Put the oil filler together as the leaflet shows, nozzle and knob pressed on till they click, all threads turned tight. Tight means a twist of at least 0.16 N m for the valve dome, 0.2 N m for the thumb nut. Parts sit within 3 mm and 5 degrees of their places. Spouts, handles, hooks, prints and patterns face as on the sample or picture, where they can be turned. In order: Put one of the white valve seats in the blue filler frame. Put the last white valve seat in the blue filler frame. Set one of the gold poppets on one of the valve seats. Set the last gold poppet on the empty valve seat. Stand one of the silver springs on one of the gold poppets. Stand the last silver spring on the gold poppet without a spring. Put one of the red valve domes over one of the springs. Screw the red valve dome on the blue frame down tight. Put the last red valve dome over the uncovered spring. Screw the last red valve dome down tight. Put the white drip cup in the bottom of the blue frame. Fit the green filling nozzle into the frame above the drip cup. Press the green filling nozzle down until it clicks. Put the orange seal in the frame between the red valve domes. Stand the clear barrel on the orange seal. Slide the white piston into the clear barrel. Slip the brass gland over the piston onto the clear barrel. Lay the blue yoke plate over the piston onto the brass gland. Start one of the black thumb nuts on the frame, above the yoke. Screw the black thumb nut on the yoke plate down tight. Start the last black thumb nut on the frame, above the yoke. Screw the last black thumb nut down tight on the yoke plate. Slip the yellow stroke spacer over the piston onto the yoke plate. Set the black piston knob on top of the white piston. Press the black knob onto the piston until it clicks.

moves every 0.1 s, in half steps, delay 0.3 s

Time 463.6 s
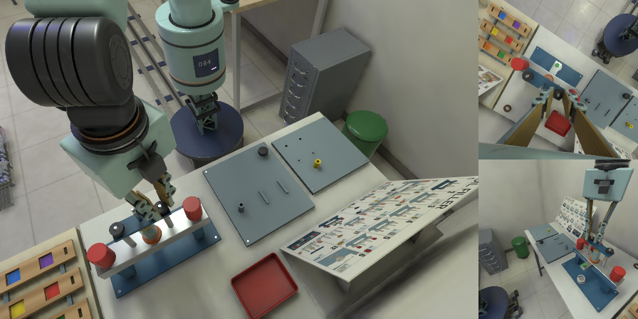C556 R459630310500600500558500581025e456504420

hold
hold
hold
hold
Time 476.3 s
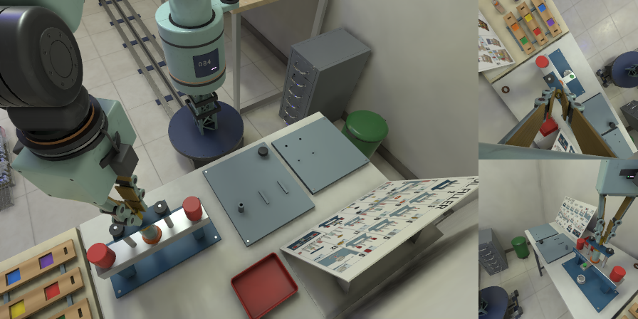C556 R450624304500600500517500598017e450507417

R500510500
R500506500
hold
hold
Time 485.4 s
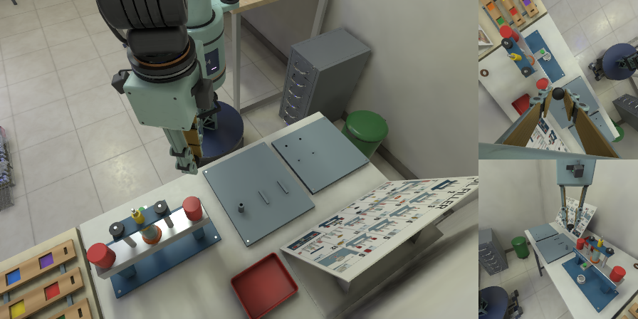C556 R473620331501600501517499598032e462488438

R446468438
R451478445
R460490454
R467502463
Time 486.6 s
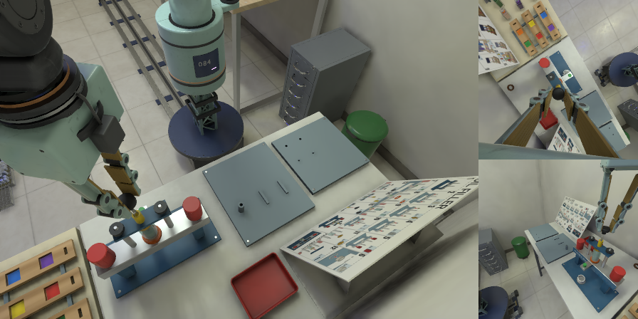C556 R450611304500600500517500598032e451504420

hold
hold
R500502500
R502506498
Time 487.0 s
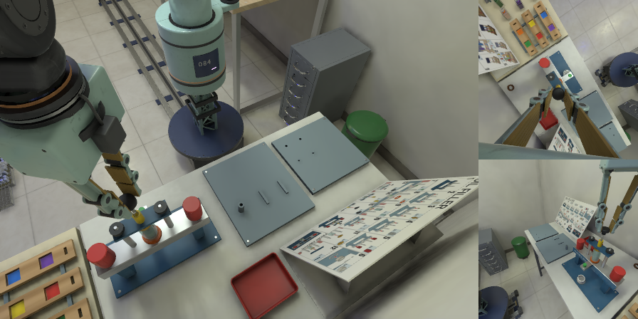C556 R449611304500600500517500598032e450504420

R502510498
R500512500
R500510500
R500510500
R500512500
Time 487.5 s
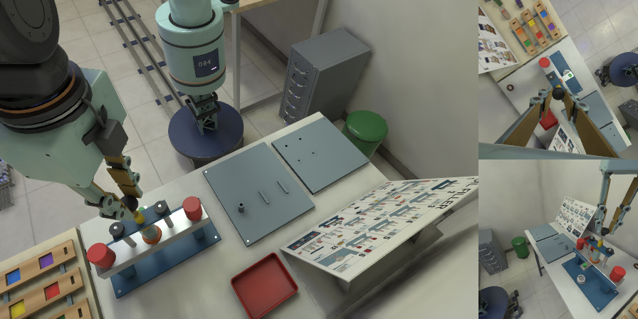C556 R450613304500600500517500598032e451504420

R500512500
R500510500
hold
hold
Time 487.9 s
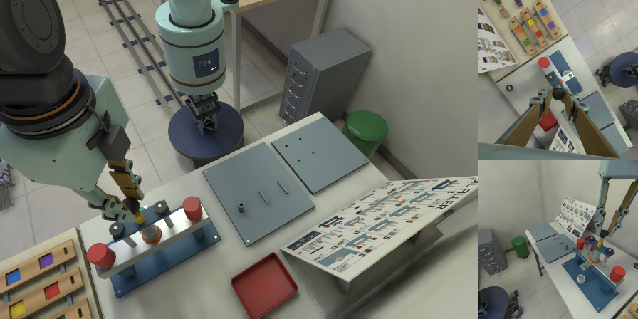C556 R450615304500600500517500598032e451505419

R500502500500500500512
hold
hold
hold
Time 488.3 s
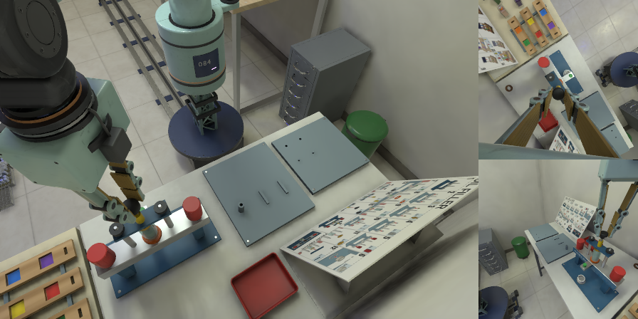C556 R450616304500600500517500598032e451505419

R500498500
R500494500
R500490500
R500484500
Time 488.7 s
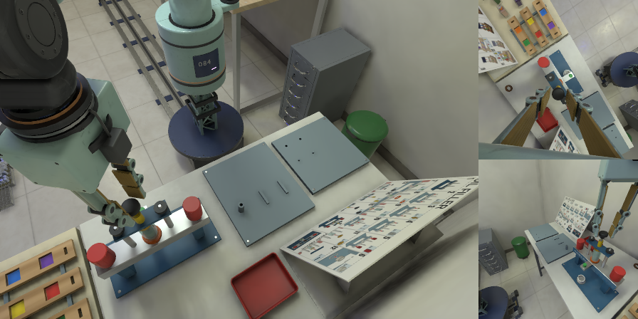C556 R450616304500600500517500598044e451505419

R500482498
R500484498
R500490498
R500496500
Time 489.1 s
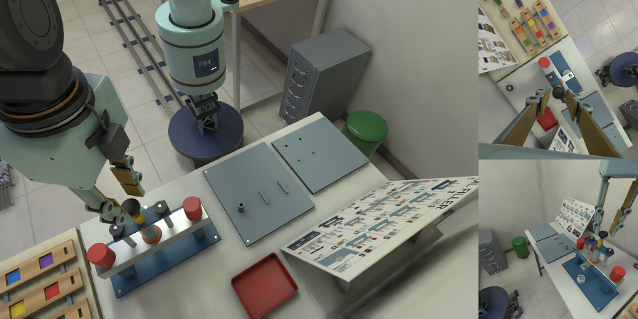C556 R450613304500600500517500598044e451504420

hold
hold
R500500500500500500460
R500500500500500500460
R500500500500500500460
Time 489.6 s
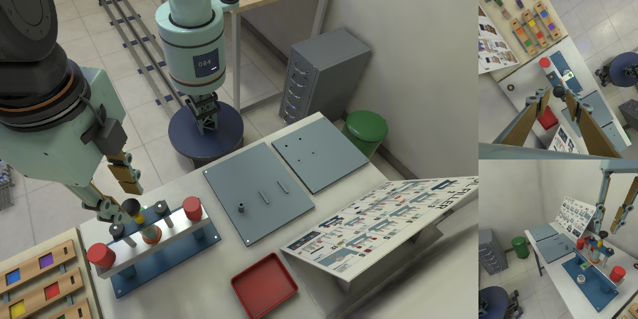C556 R450612304500600500517500598044e451504420

R500500500500500500469
hold
hold
R500502500
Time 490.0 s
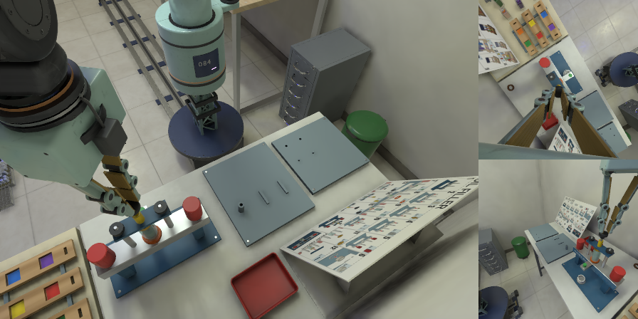C556 R450612304500600500517500598003e451504420

R500508500
R500512500
R500512500
R500510500
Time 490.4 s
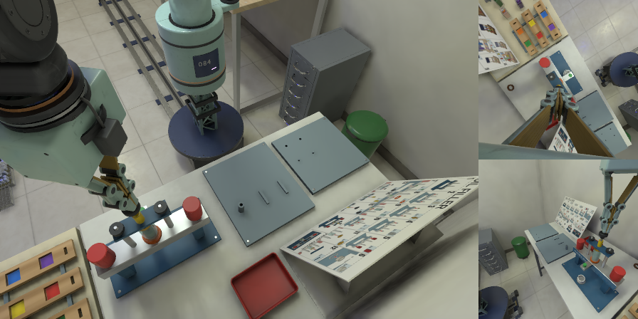C556 R450612304500600500517500598000e451504420

R500512500
R500516500
R500522500
R500526500
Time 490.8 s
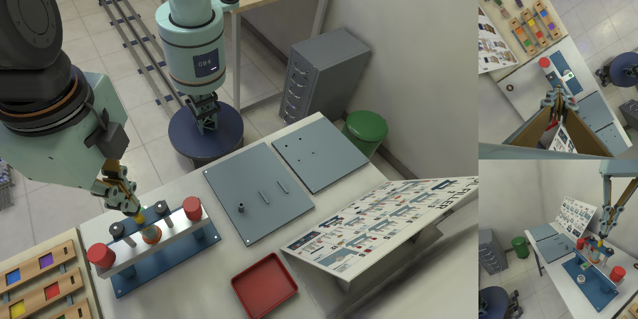C556 R450614304500600500517500598000e451505419

R500530500
R500536500
R500540500
R502544498
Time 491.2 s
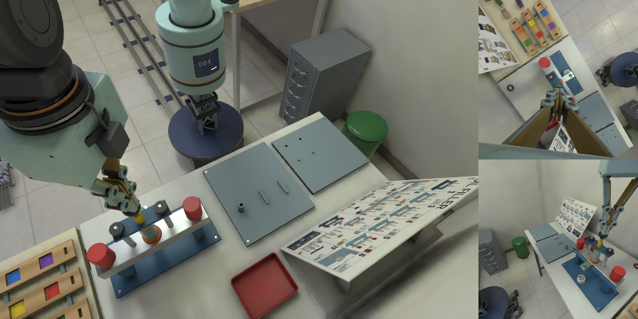C556 R450614304500600499517501598000e451504420

hold
R500504498
hold
hold
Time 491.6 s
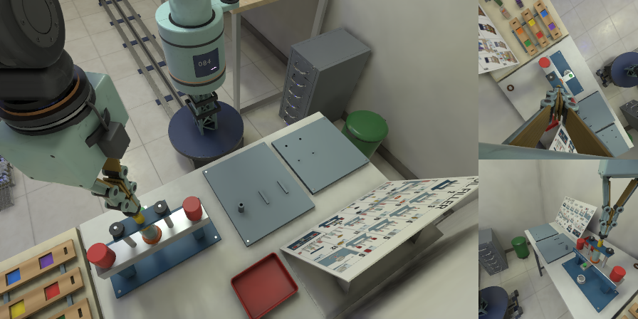C556 R450614304500600499517501598000e451504419

R500504500
hold
hold
R500496502500500500540
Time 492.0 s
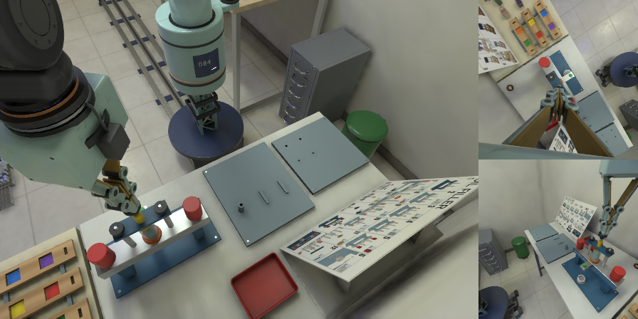C556 R450614304500600500517500598000e451505419

R500486502500500500540
R500464502500500500540
R498446502500500500540
R492434513502500500540
R487430524502500500540
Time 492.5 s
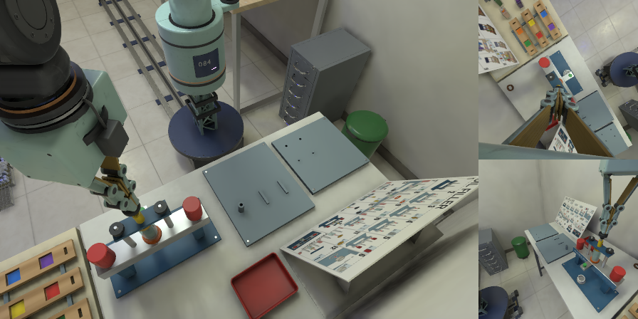C556 R450610304500600499517501598007e451503420

R481434534500500500535
R479442537
R482458530
R487468522
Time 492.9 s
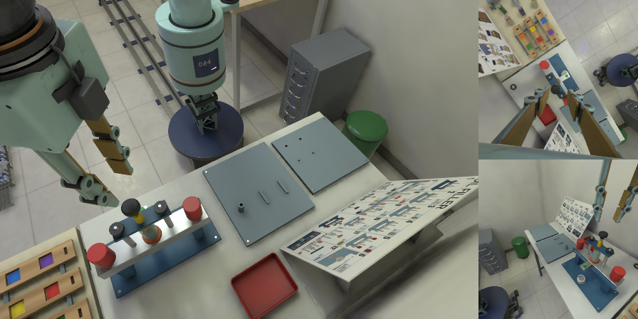C556 R447595309500600499517501598064e449497427

R492478515
R495484509
hold
hold
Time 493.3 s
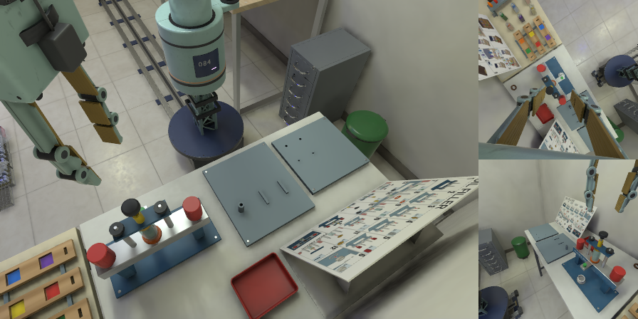C556 R444588314500600499517501598070e448492432

hold
R500500500
hold
hold
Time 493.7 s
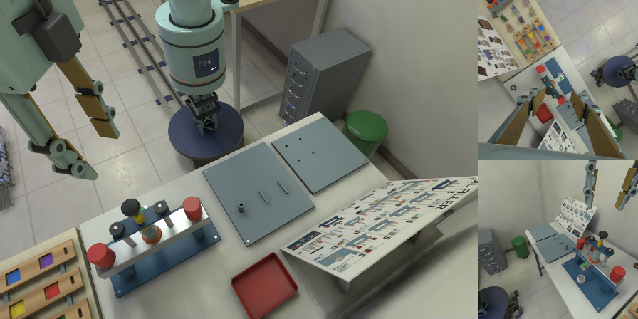C556 R444587314500600499517501598070e448492433

hold
hold
hold
hold
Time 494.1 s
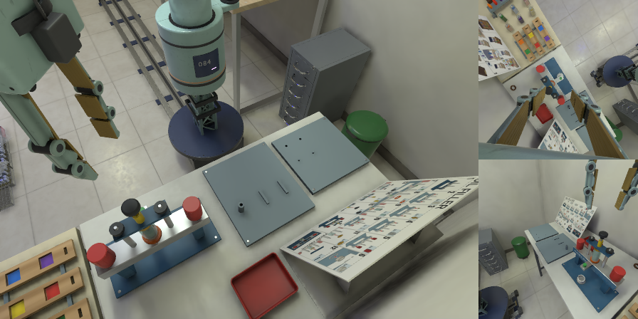C556 R444587314500600500517500598070e448492432

hold
hold
hold
hold
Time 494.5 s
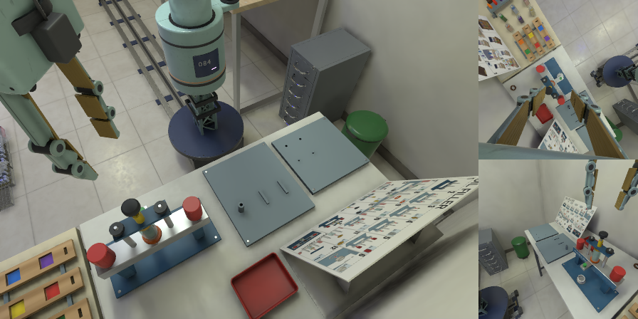C556 R444587314500600500517500598070e448492432

done
